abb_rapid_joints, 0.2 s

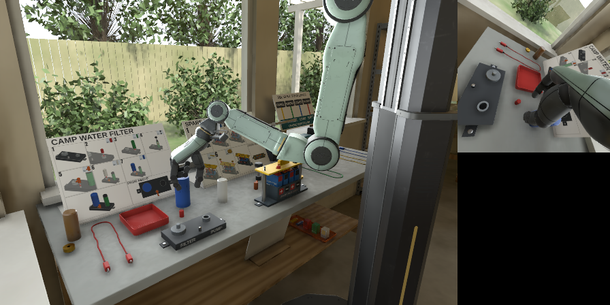R joints 12 -1 116 17 -83 -31, 532 -21 111, -1 -5 -100, 93 37 -3, 25, tips 19 25 149, 20 87 150, 8 53 90, -14 48 80. Torso joints 690. Base. Camera 300 837 481, 10 -95 -28, -99 -10 -1
MoveAbsJ [11.8,-1.2,115.7,17.0,-83.4,-31.4], vmax, fine, tool0;
g_MoveTo 25.1;
Set_thumb [19.4,25.4,149.0];
Set_index [20.0,86.6,150.2];
Set_middle [7.8,52.5,89.7];
Set_ring [-13.5,48.4,79.5];
Set_torso [690.4];
Set_base [0.0,0.0,0.0];

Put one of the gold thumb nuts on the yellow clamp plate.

MoveAbsJ [5.9,2.4,109.7,17.3,-78.9,-39.7], vmax, fine, tool0;
g_MoveTo 24.9;
Set_thumb [19.5,25.1,149.1];
Set_index [19.8,86.7,150.2];
Set_middle [7.4,52.0,89.8];
Set_ring [-13.5,48.5,79.2];
Set_base [0.2,0.0,0.0];
